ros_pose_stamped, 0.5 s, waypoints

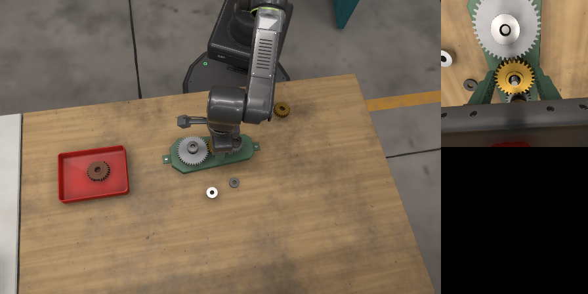R 591 30 53, 0 0 -100, -91 -41 1, 57. Base. Camera 952 85 929, -38 -5 -92, -29 96 7
pose: {position: {x: 0.5915, y: 0.0301, z: 0.0529}, orientation: {x: 0.838, y: -0.545, z: 0.000, w: 0.003}}
gripper: {position: 0.0573}
base: {forward: 0.0000, left: 0.0000, turn_left: 0.000}

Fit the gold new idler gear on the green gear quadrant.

pose: {position: {x: 0.5915, y: 0.0301, z: 0.0429}, orientation: {x: 0.838, y: -0.545, z: 0.000, w: 0.003}}
gripper: {position: 0.0474}
base: {forward: 0.0000, left: -0.0002, turn_left: 0.000}
